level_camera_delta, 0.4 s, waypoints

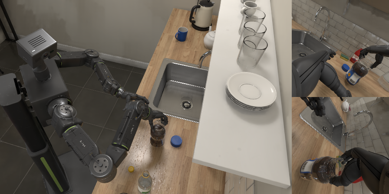R 101 1001 691, 29 91 -30, 72 0 70, 51, tips 14 8 105, 18 72 105, 3 71 105, -10 66 102, -23 67 92. L -10 1024 821, 38 34 -86, -92 0 -40, 81, tips 11 31 90, 18 -110 90, 3 -111 91, -11 -111 88, -26 -104 71. Camera 1184, 3 75 66, 100 -4 0

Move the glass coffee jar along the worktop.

R530499597500500499485t498537490i499478496m501487497r500496500l500500500 L500500500500500500500t500500500m500500500r500499500l500499499
